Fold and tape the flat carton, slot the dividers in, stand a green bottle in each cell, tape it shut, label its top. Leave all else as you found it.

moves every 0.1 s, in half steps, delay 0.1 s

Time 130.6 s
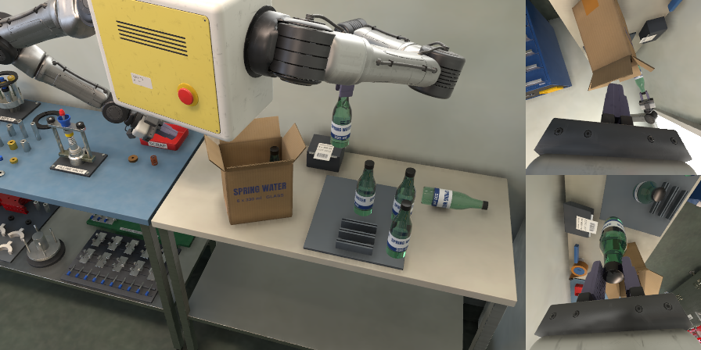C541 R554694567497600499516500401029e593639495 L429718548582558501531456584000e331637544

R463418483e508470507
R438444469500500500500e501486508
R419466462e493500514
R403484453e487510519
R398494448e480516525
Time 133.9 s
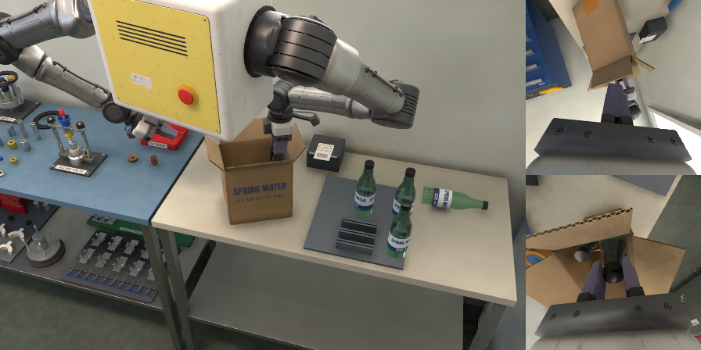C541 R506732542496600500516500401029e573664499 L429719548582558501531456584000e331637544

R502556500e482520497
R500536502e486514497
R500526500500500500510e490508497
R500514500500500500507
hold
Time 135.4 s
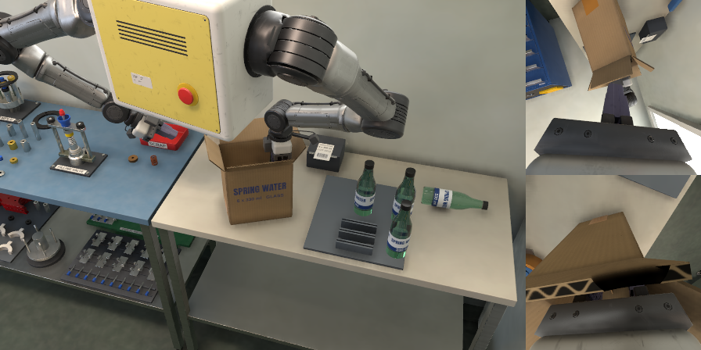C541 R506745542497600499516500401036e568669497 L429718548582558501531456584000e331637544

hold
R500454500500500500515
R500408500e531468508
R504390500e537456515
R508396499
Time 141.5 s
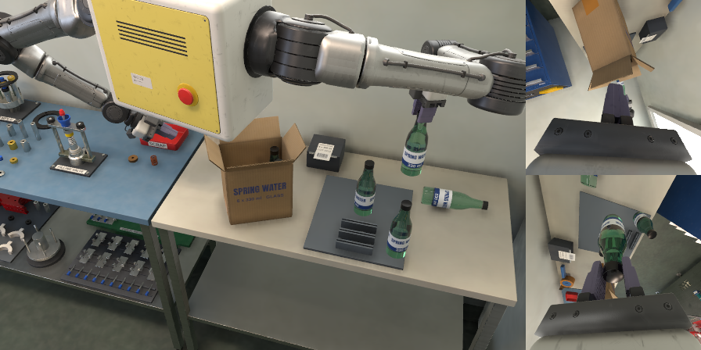C541 R601690528493600498516499401029e607621451 L429718548582558501531456584000e331637544

R441430518
R412458524
R394480528
R383492531e497512562
R379496531e495512572
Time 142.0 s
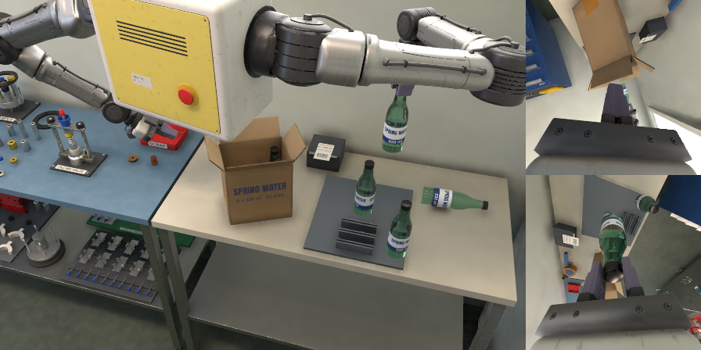C541 R579675533494600499516500401029e608619459 L429718548582558501531456584000e331637544

R379496531e490516579
R377498531e483522589
R377498531e475526596
R377496531e466524602
R379496531e458520605
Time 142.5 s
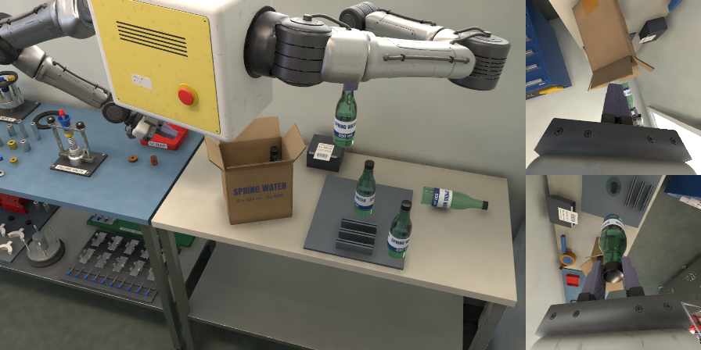C541 R549675541494600499516500401029e604624479 L429719548582558501531456584000e331637544

R379496531e450518607
R379496531e440520606
R377496531e430522603
R377496531e420520598
R379496531e413516594
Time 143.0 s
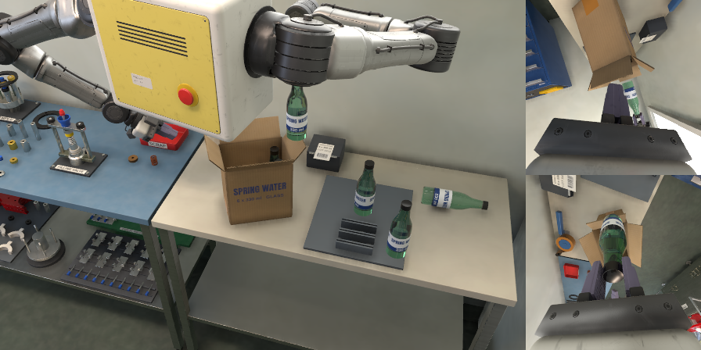C541 R515675549494600499516500401029e588630508 L429719548582558501531456584000e331637544

R379498531e407512587
R388498528e406510575
R429496517e441504544
hold
R504496500
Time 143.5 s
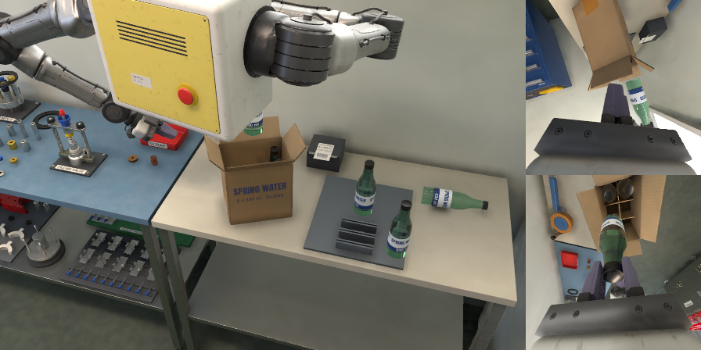C541 R485675556493600499516500401029e565633529 L429718548582558501531456584000e331637544

hold
hold
hold
hold
R502496502
hold
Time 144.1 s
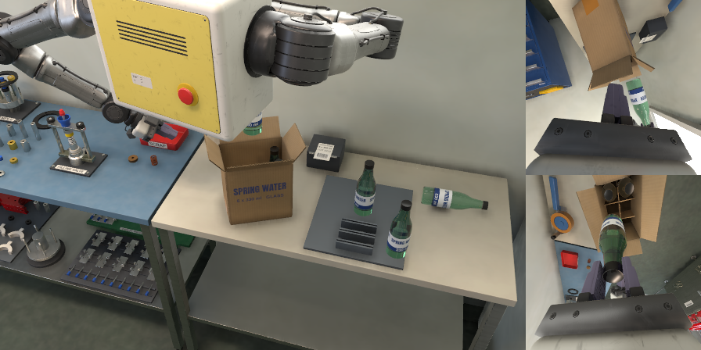C541 R486675556493600499516500401029e565633529 L429718548582558501531456584000e331637544

hold
hold
R500536500
R500576500500502500500
R500594498
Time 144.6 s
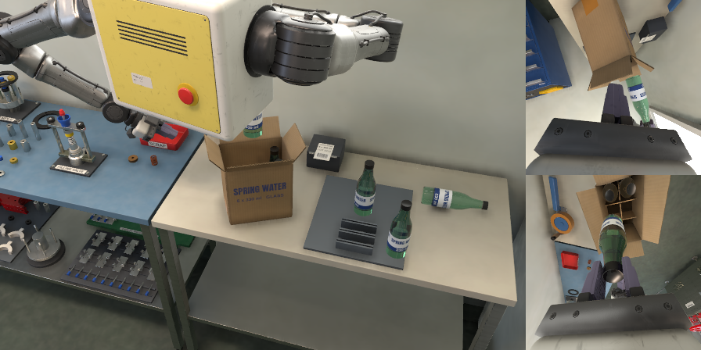C541 R486680556493600499516501401029e565635528 L429718548582558501531456584000e331637544

R500594500e491546483
R500594500e491542483
R500592498e487542483
R500582498e487538485
R500572500e487534487
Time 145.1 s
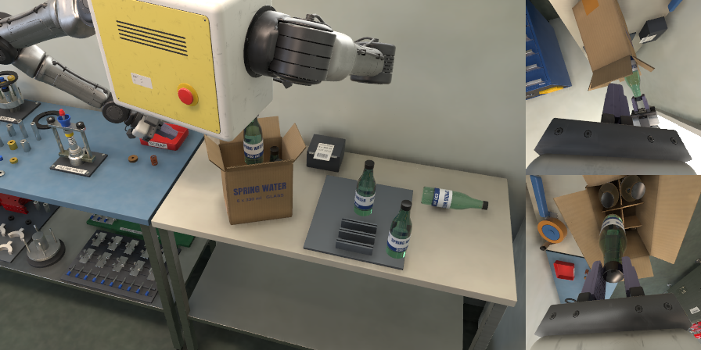C541 R486707556493600499515500401029e563649523 L429718548582558501531456584000e331637544

R500574500e483534487
R500584500e479536486
R500596498e475542484
R502598500e471542484
R502582500e473534486
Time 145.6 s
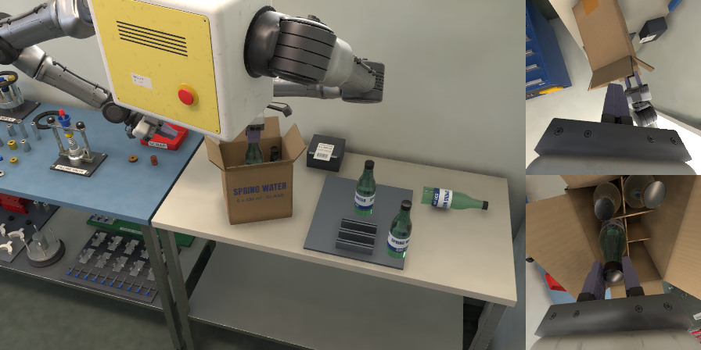C541 R486735556493600499515500401029e556662517 L429719548582558501531456584000e331637544

R500560500e477526490
R500540500e482518495
R500530500500500500510e488510497
R500514502500500500507
hold
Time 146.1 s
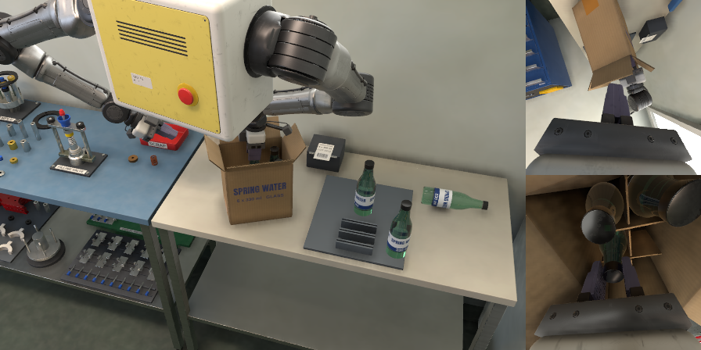C541 R486746556493600499515500401033e551666516 L429718548582558501531456584000e331637544

hold
hold
R502500500
hold
hold
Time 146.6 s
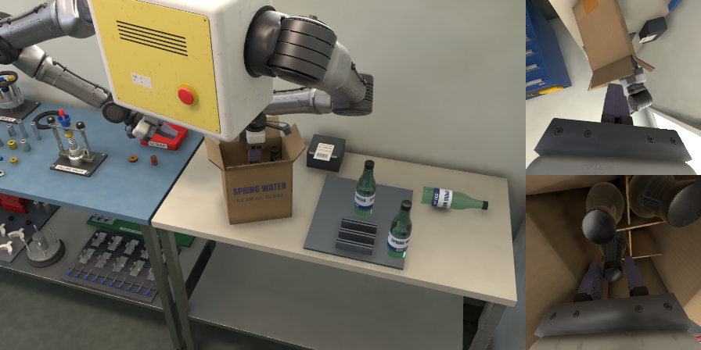C541 R486746556493600499515500401036e551666516 L429718548582558501531456584000e331637544

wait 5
R498500500
hold
hold
hold
R500450500500500500515
R500398500
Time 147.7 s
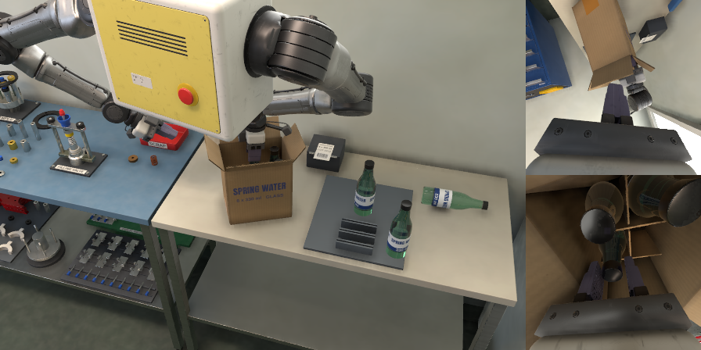C541 R485746556493600499515500401036e551666516 L429718548582558501531456584000e331637544

R506380500e543448519
R513388493e545446515
R538418477e559458492
R569454459e575468465
R593482443e587474440
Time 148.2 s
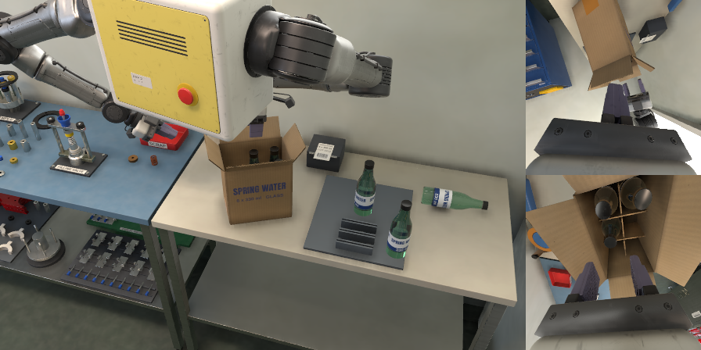C541 R491718553493600499515500401051e568653515 L429718548582558501531456584000e331637544

R605496438e590478422
R609502434e589474414
R609502436e581470408
R609502438e573466403
R607502434e566462401
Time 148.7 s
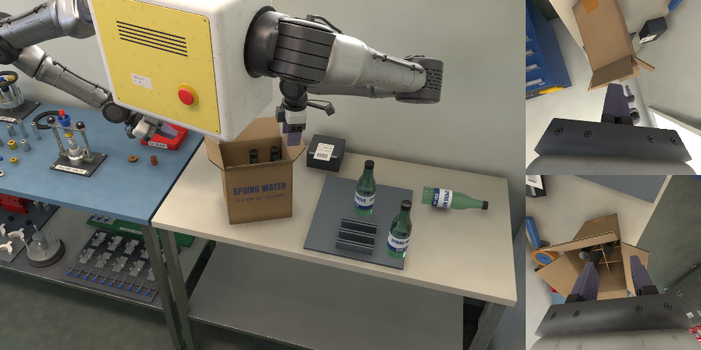C541 R520717536493600499515500401051e591645491 L429718548582558501531456584000e331637544

R607502434e558460396
R607502436e548458395
R609504436e540454395
R609502436e532452396
R609502436e522454399
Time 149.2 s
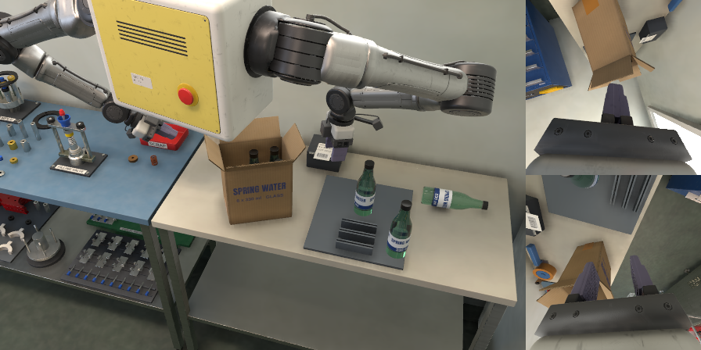C541 R547718520493600499515500401051e603636468 L429718548582558501531456584000e331637544

R607502436e513456403
R607502436e507456408
R609502436
R609502436
R601502441
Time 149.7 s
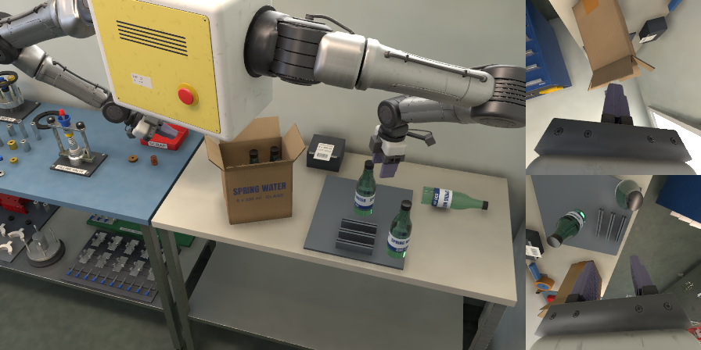C541 R577718502493600499515500401051e606624442 L429718548582558501531456584000e331637544

R561502464
R519502487
hold
hold
R500544502
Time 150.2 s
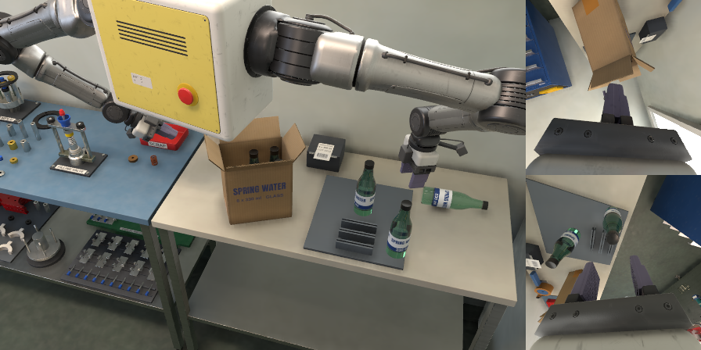C541 R591718494493600499515500401051e605620433 L429718548582558501531456584000e331637544

R498586502
R496588502e501540546
R500566500
R502548500
R500540498
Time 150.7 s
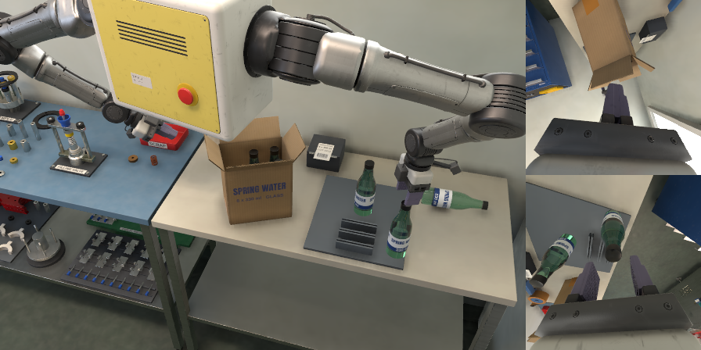C541 R591737494493600499515500401051e605630443 L429718548582558501531456584000e331637544

R500536500
R500534502
R500522500
R500506500
hold
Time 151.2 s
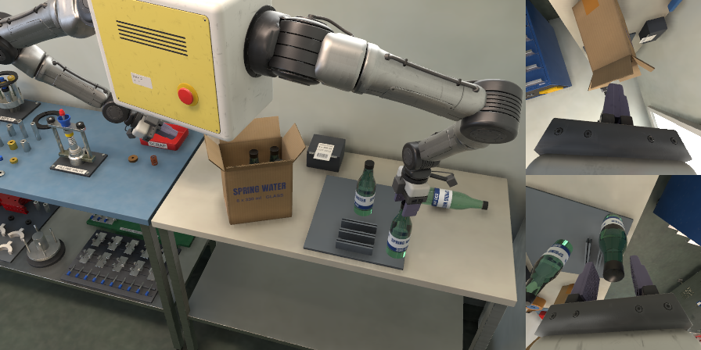C541 R591745494493600499515500401051e604634446 L429718548582558501531456584000e331637544

R500498502500500500460
R500500500500500500460
R500500500500500500460
R500500500500500500460
R500500500500500500465
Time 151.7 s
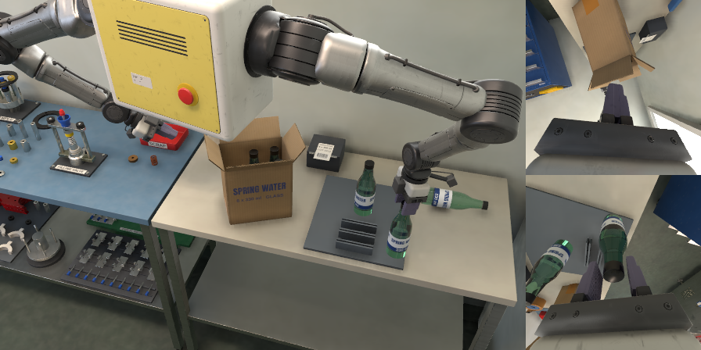C541 R591745494493600499515500401031e604634446 L429718548582558501531456584000e331637544

hold
hold
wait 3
R500466500
R500428500
R504394502
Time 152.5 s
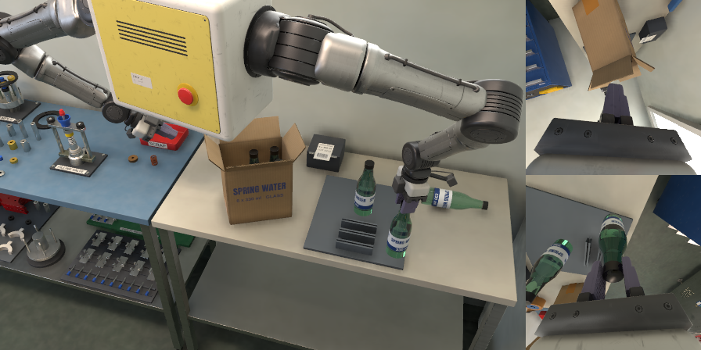C541 R591740494493600498515500401029e605630442 L429718548582558501531456584000e331637544

R502376500e504436444
R502370500e500434444
R502370502
R500370502
R500372502
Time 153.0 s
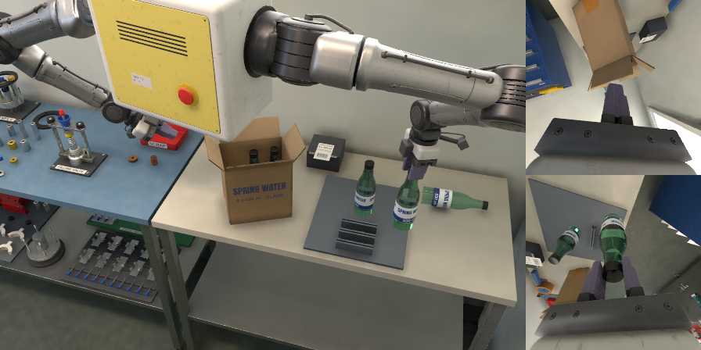C541 R591707494493600498515499401029e604614426 L429718548582558501531456584000e331637544

R498378504
R491386511
R474408526
R457432543
R435462561
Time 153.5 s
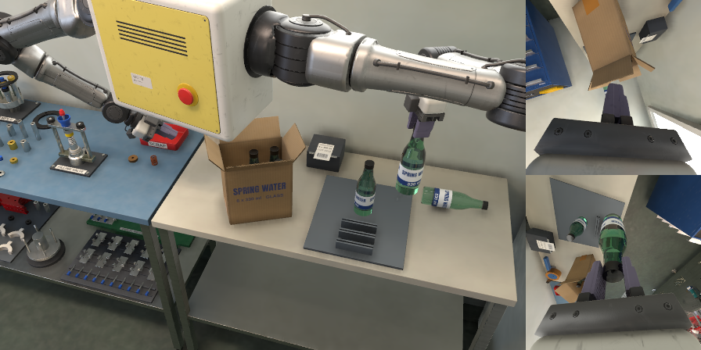C541 R588679497493600498515499401029e602609420 L429718548582558501531456584000e331637544

R420482576e529508596
R412494584e527512616
R410496584e519514628
R406498579e508516633
R404496575e498514632
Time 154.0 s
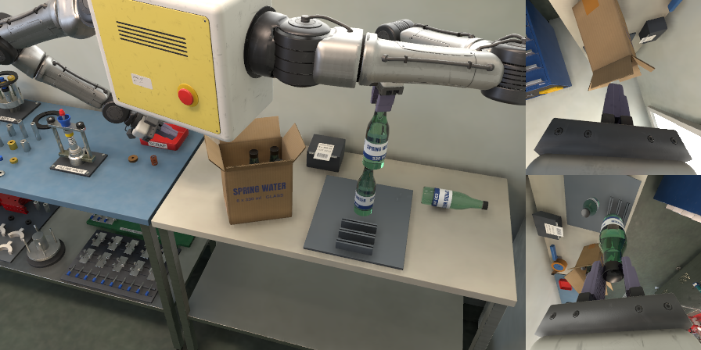C541 R566675516493600498515500401029e608612447 L429719548582558501531456584000e331637544

R399496567
R396496556
R390496544
R387496536e459518619
R382498525e449516619
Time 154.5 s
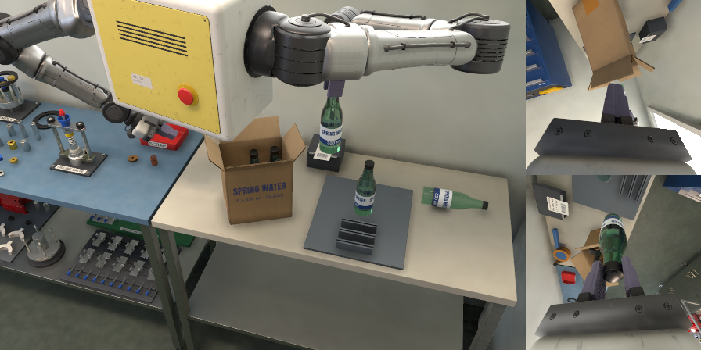C541 R538675533493600499515500401029e604617483 L429718548582558501531456584000e331637544

R378498519e439518616
R377496513e428524611
R377496513e418526606
R377498511e410522600
R385496511e407514589
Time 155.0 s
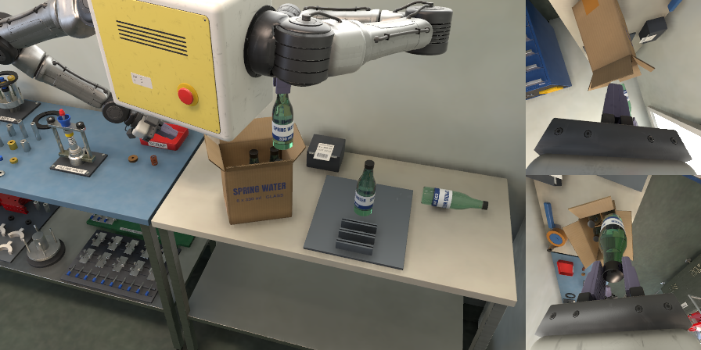C541 R504675538493600499515500401029e585624514 L429719548582558501531456584000e331637544

R427496507
hold
hold
R504496500
hold
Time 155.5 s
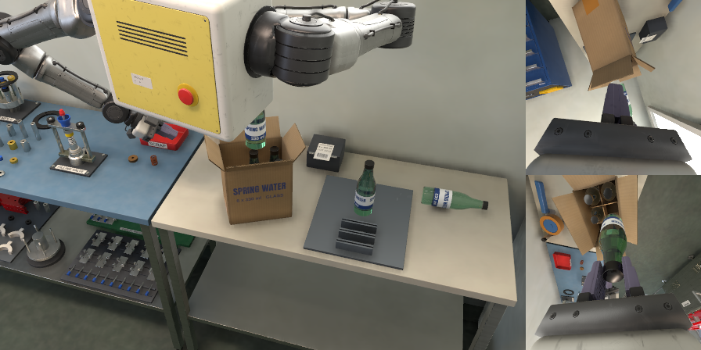C541 R488675539493600499515500401029e572626526 L429718548582558501531456584000e331637544

hold
R500536502
R498576502
R496594498
R500594498e491550485
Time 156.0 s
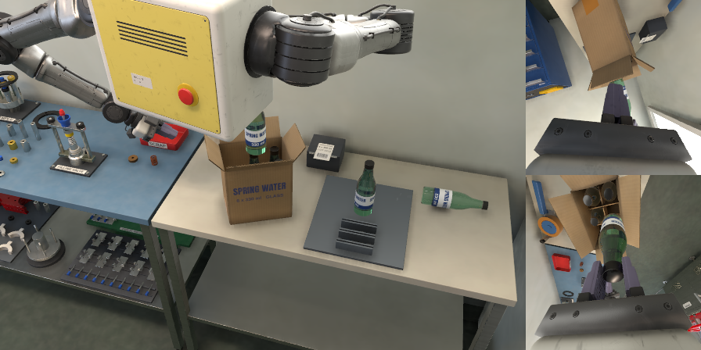C541 R488683540493600499515500401029e571631525 L429719548582558501531456584000e331637544

R500594500e489548485
R502592500e487548483
R500582500e487544485
R500572500e487536489
R500574500e485538487
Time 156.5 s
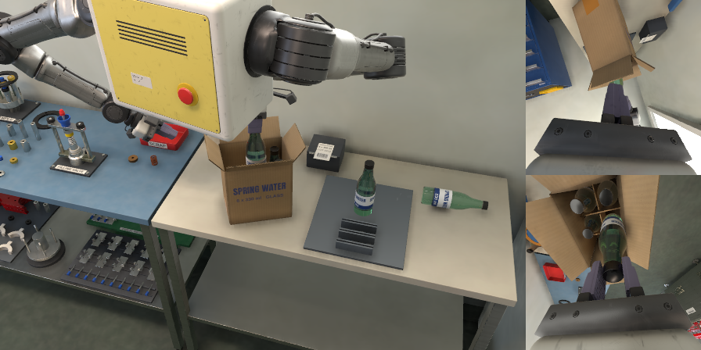C541 R488709539493600499515500401029e568645520 L429718548582558501531456584000e331637544

R500582500e483542485
R500594500e477546484
R502598500e473546484
R502584500e475538486
R502562500e479528490
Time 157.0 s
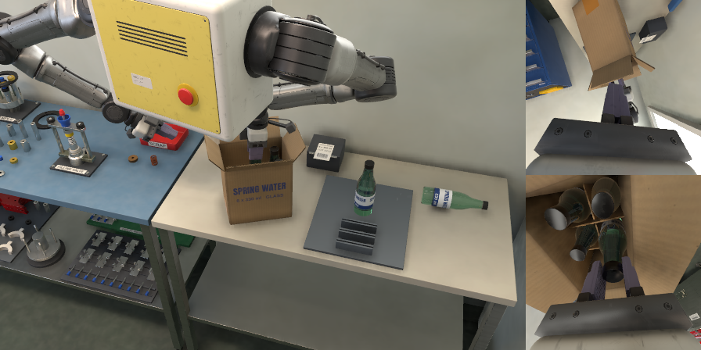C541 R488734540493600499515500401029e563658516 L429718548582558501531456584000e331637544

R500540500e484520493
R500528500500500500510e490512495
R500514500500500500507
hold
hold
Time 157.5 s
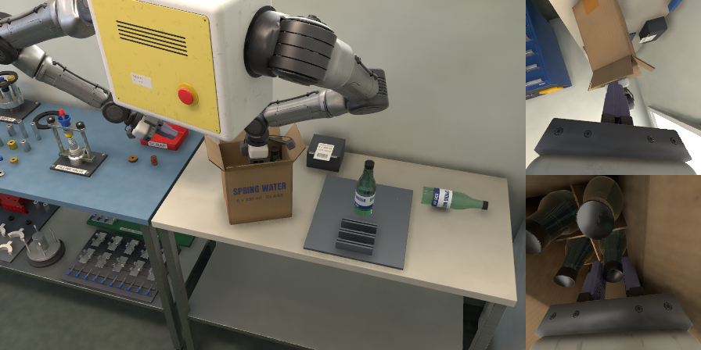C541 R488746539493600499515500401029e559663514 L429718548582558501531456584000e331637544

hold
hold
hold
hold
R502454500
R502408500500500500515e531458516
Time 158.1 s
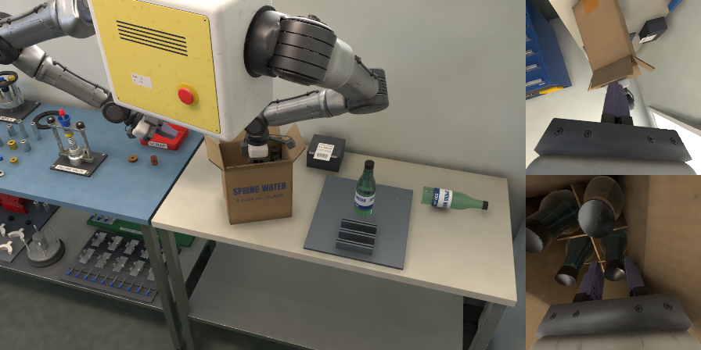C541 R488745539493600499515500401036e559663514 L429719548582558501531456584000e331637544

R504390500e532446522
R506392498e533446518
R530414498e544450501
R560444498498500502500e558454480
R588474497e571460457
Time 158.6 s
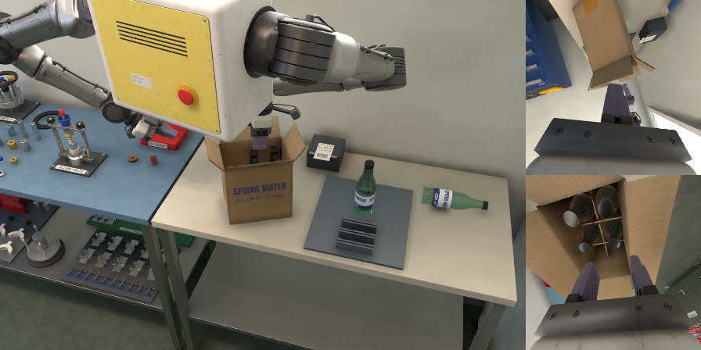C541 R492719539493600499516500401051e569650517 L429718548582558501531456584000e331637544

R609494496500500504500e577462442
R617502497e575462433
R617502497500500502500e567462431
R615504496498500504500e559462432
R617504497e551466432
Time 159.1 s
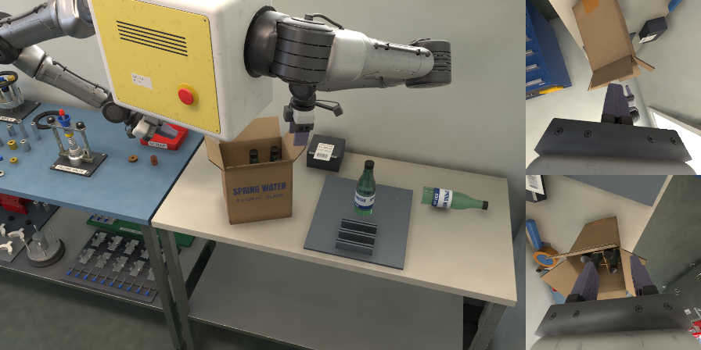C541 R525717539489599498516500401051e592637498 L429718548582558501531456584000e331637544

R616502499500500502500e545466433
R616502499500500504500e537468439
R616504499e530472442
R615502496500500502500e524476448
R615502496500500504500e520478453
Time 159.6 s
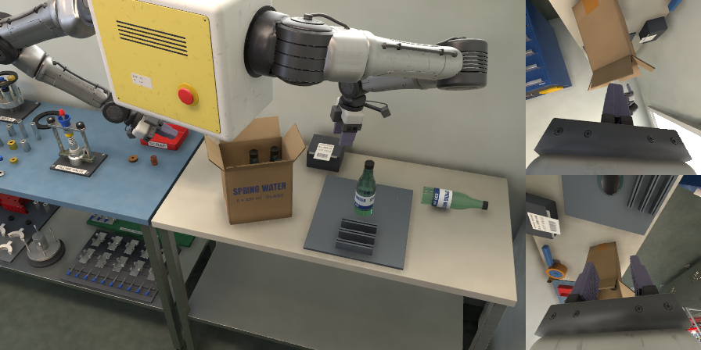C541 R554718538486599498516500401051e601630484 L429718548582558501531456584000e331637544

R609502496
R566502499
R520500501500500500500
R500500502
hold
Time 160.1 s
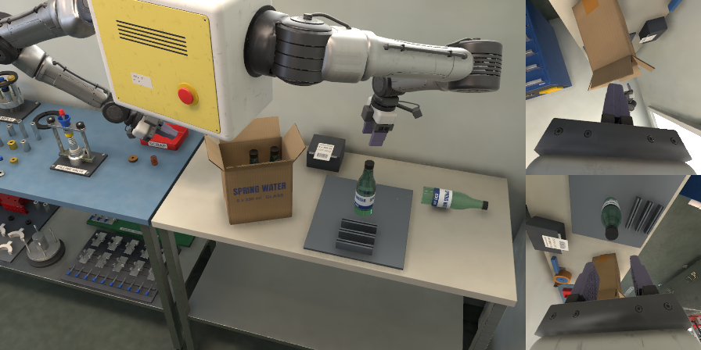C541 R572718538484599498515500401051e604627476 L429718548582558501531456584000e331637544

R500508500
R498546500
R498582500
R496586500
R498568500e482536521
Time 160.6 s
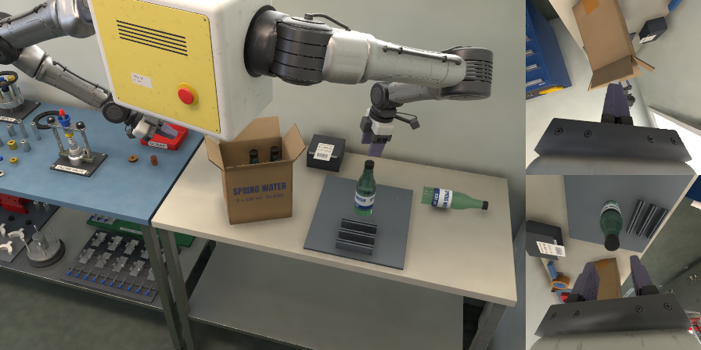C541 R572730538484599497515500401051e602632478 L429718548582558501531456584000e331637544

R500550500e487524517
R500540502
R502536500
R500534500
R500520500
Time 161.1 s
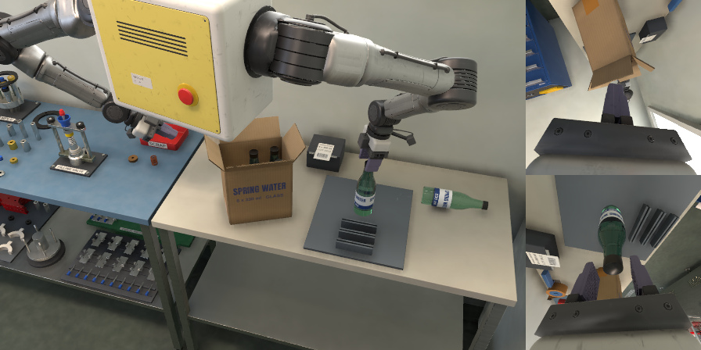C541 R572744538484599497515500401051e597642483 L429718548582558501531456584000e331637544

hold
hold
R500500500500500500460
R500500500500500500460
R500500500500500500460
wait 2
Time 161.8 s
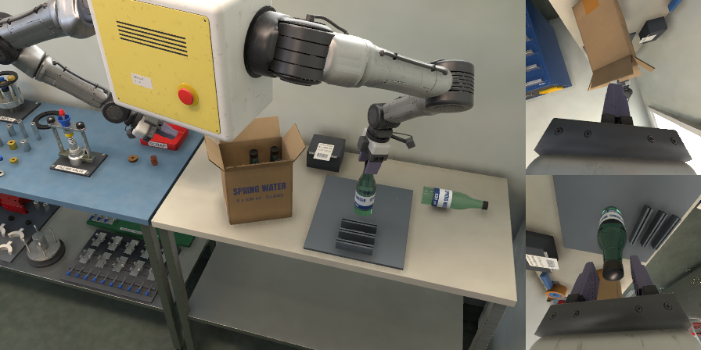C541 R572745538484599498515500401048e596642483 L429718548582558501531456584000e331637544

R500500500500500500460
R500500500500500500466
hold
hold
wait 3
R500466500
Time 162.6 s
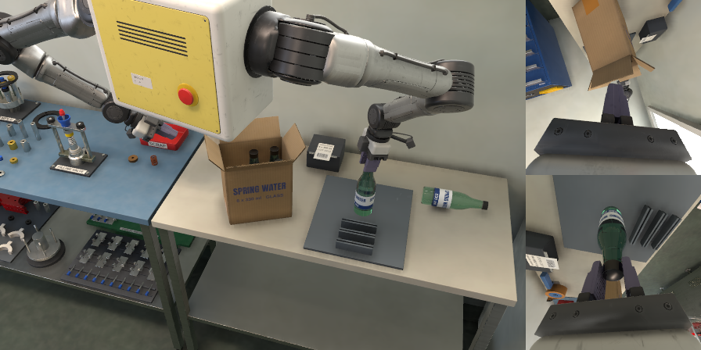C541 R572745538484599498515500401029e596642483 L429718548582558501531456584000e331637544

R500428500
R504394504e532434476
R502374504e532426472
R502366502e529428466
R502368500e525430464
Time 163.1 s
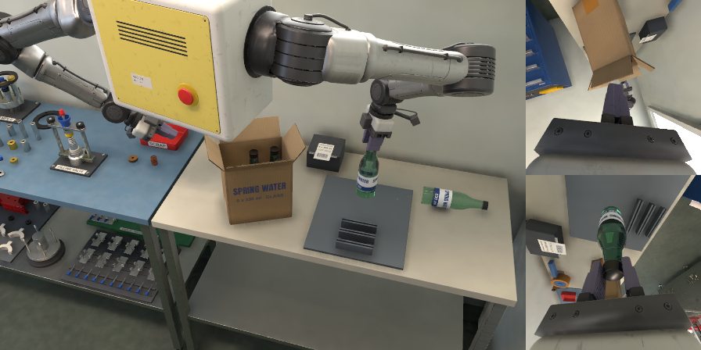C541 R572721538485599497515499401029e602630478 L429718548582558501531456584000e331637544

R500370502e518438469
R498370502e514440471
R496374502e512442471
R488384503e507450480
R465406507e502464500
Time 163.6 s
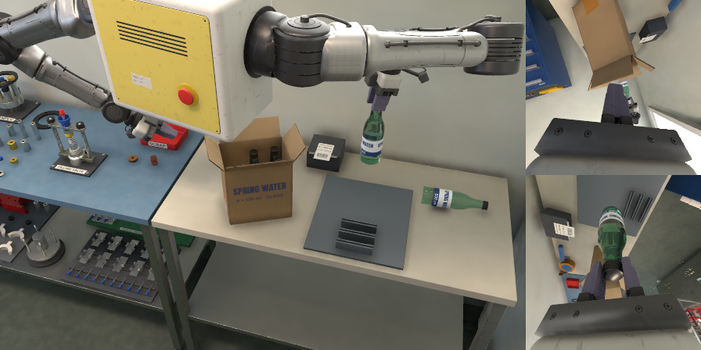C541 R572687538485599497515499401029e607613469 L429719548582558501531456584000e331637544

R439430514e498470522
R411458515
R392480518
R380492519
R376496519
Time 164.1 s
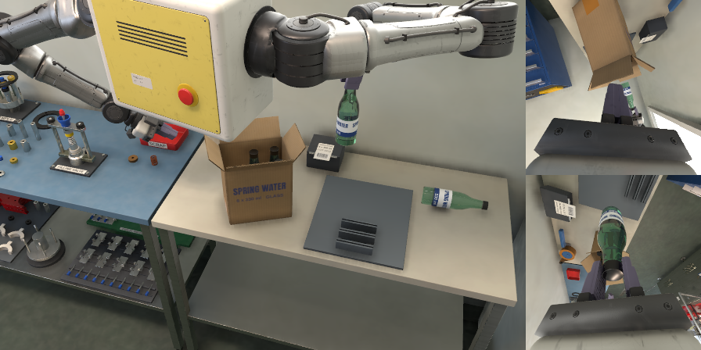C541 R550675542485599498515500401029e606608478 L429718548582558501531456584000e331637544

R376496519e461508599
R376496521e450506605
R376496521e440508606
R376498519e434510601
R376498519e422510601
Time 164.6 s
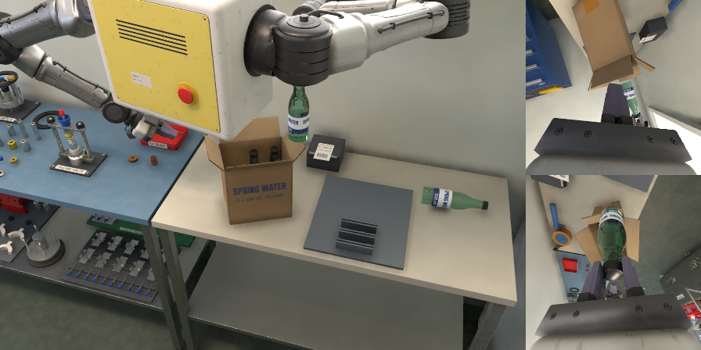C541 R515675547485599498515500401029e594610506 L429719548582558501531456584000e331637544

R378496521e415512594
R378496521e407512587
R376496519e400512581
R376496519e394514572
R386496518e401510559
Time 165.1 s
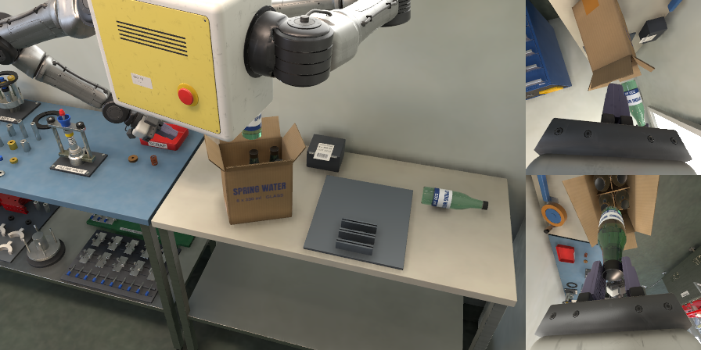C541 R481675552485599497515500401029e569614531 L429719548582558501531456584000e331637544

R429496513e437504533
Re479498510
R504496500
hold
hold
